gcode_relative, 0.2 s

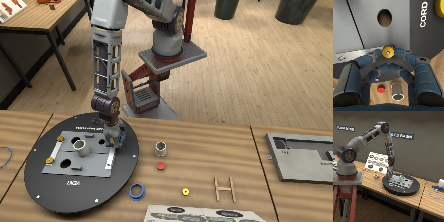R 471 -439 91, 0 0 -100, -74 68 0, 25, tips 18 -20 146, 18 20 147, -18 8 143, -18 -7 143. Base. Camera 968 -509 836, -55 36 -75, 52 85 3

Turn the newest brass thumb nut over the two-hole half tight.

G91 G1 X0.4 Y-0.3 Z0.1 A0.1 B-0.1 C-0.2 S25.8
M100 (thumb) -0.1 -1.5 0.2
M100 (index) 0.0 1.7 0.3
M100 (middle) 0.0 0.9 0.2
